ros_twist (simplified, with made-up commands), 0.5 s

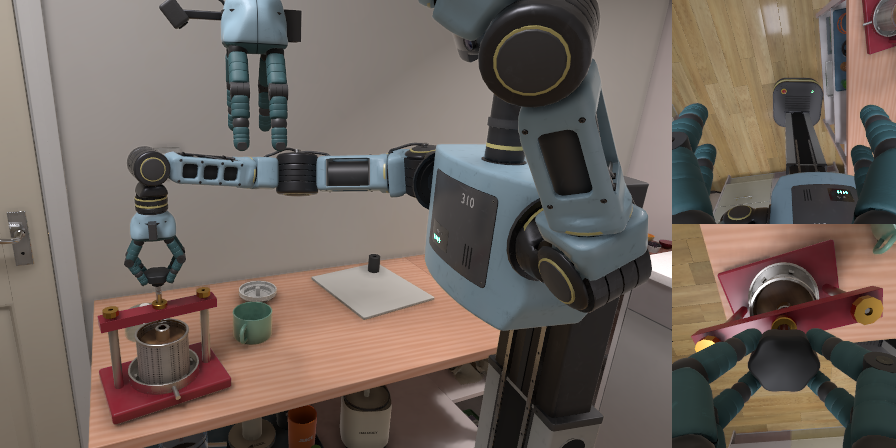R 618 -275 1065, 0 1 -100, -100 -8 0, 31, tips 19 -23 130, 19 24 130, -19 24 131, -19 -24 130. L 457 123 1414, 0 0 -100, 0 -100 0, 112, tips 19 66 131, 19 -66 131, -19 -66 131, -19 66 131. Base. Camera 505 669 1490, -25 -91 -32, -97 24 5

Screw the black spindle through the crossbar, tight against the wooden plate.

right_twist: {linear: {x: 0.000, y: 0.000, z: -0.033}, angular: {x: 0.00, y: 0.00, z: 0.00}}
right_gripper: {position: 0.016}
right_thumb: {thumb_x: 0.000, thumb_y: 0.000, thumb_z: 0.000}
right_index: {index_x: 0.000, index_y: 0.000, index_z: 0.000}
right_middle: {middle_x: 0.000, middle_y: 0.000, middle_z: 0.000}
right_ring: {ring_x: 0.000, ring_y: 0.000, ring_z: 0.000}
left_twist: {linear: {x: 0.000, y: 0.000, z: 0.000}, angular: {x: 0.00, y: 0.00, z: 0.00}}
left_gripper: {position: 0.112}
left_thumb: {thumb_x: 0.000, thumb_y: 0.000, thumb_z: 0.000}
left_index: {index_x: 0.000, index_y: 0.000, index_z: 0.000}
left_middle: {middle_x: 0.000, middle_y: 0.000, middle_z: 0.000}
left_ring: {ring_x: 0.000, ring_y: 0.000, ring_z: 0.000}
cmd_vel: {linear: {x: 0.000, y: 0.000}, angular: {z: 0.000}}
